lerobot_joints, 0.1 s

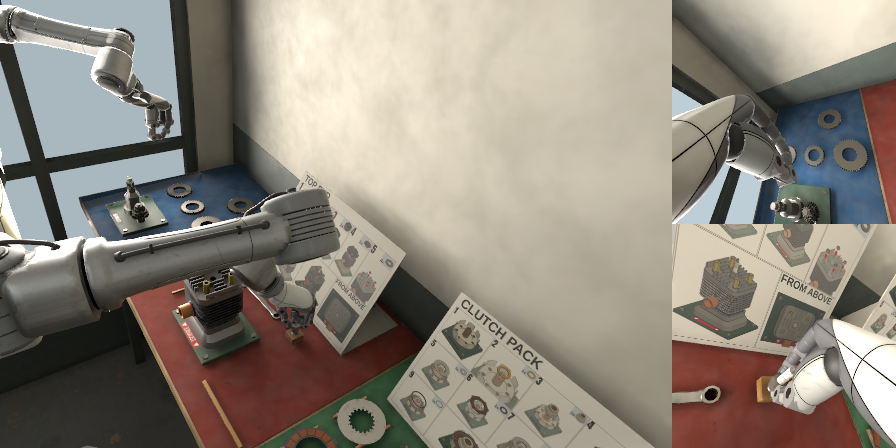R joints 93 32 -116 94 -125 66 -51, 610 -118 900, 0 0 -100, 87 -50 0, 6, tips 16 35 134, 17 67 136, 7 48 75, -11 43 66. L joints 87 105 -84 122 -110 69 -107, 504 439 1169, 0 0 -100, -87 -50 0, 0, tips 19 -44 122, 20 -57 124, 7 -47 74, -11 -45 65. Torso joints 823. Base. Camera 155 -748 1757, 53 62 -58, 80 -59 11
{"right_j1.pos": 92.5, "right_j2.pos": 31.9, "right_j3.pos": -115.9, "right_j4.pos": 94.3, "right_j5.pos": -124.7, "right_j6.pos": 65.5, "right_j7.pos": -50.9, "right_grip.pos": 6, "right_thumb_x.pos": 16.0, "right_thumb_y.pos": 35.3, "right_thumb_z.pos": 134.0, "right_index_x.pos": 17.0, "right_index_y.pos": 67.3, "right_index_z.pos": 135.8, "right_middle_x.pos": 7.2, "right_middle_y.pos": 47.7, "right_middle_z.pos": 74.7, "right_ring_x.pos": -10.6, "right_ring_y.pos": 43.4, "right_ring_z.pos": 65.9, "left_j1.pos": 86.8, "left_j2.pos": 104.6, "left_j3.pos": -83.6, "left_j4.pos": 121.9, "left_j5.pos": -109.9, "left_j6.pos": 68.8, "left_j7.pos": -106.8, "left_grip.pos": 0, "left_thumb_x.pos": 18.6, "left_thumb_y.pos": -44.2, "left_thumb_z.pos": 122.2, "left_index_x.pos": 19.6, "left_index_y.pos": -57.4, "left_index_z.pos": 123.6, "left_middle_x.pos": 6.7, "left_middle_y.pos": -47.2, "left_middle_z.pos": 73.7, "left_ring_x.pos": -10.6, "left_ring_y.pos": -44.5, "left_ring_z.pos": 65.2, "t1.pos": 823.1, "forward.pos": 0.0, "left.pos": 0.0, "turn_left.pos": 0.0}

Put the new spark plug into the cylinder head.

{"right_j1.pos": 94.0, "right_j2.pos": 32.9, "right_j3.pos": -115.5, "right_j4.pos": 95.6, "right_j5.pos": -123.5, "right_j6.pos": 66.0, "right_j7.pos": -51.6, "right_grip.pos": 0, "right_thumb_x.pos": 17.0, "right_thumb_y.pos": 45.3, "right_thumb_z.pos": 131.0, "right_index_x.pos": 19.0, "right_index_y.pos": 55.4, "right_index_z.pos": 131.8, "right_middle_x.pos": 7.2, "right_middle_y.pos": 47.6, "right_middle_z.pos": 72.5, "right_ring_x.pos": -10.6, "right_ring_y.pos": 44.4, "right_ring_z.pos": 62.9, "left_j1.pos": 86.8, "left_j2.pos": 104.6, "left_j3.pos": -83.6, "left_j4.pos": 121.9, "left_j5.pos": -109.9, "left_j6.pos": 68.8, "left_j7.pos": -106.8, "left_grip.pos": 0, "left_thumb_x.pos": 18.7, "left_thumb_y.pos": -45.6, "left_thumb_z.pos": 121.0, "left_index_x.pos": 19.9, "left_index_y.pos": -54.7, "left_index_z.pos": 122.8, "left_middle_x.pos": 6.6, "left_middle_y.pos": -47.3, "left_middle_z.pos": 73.7, "left_ring_x.pos": -10.5, "left_ring_y.pos": -44.7, "left_ring_z.pos": 65.9, "t1.pos": 823.1, "forward.pos": 0.0, "left.pos": 0.1, "turn_left.pos": 0.0}
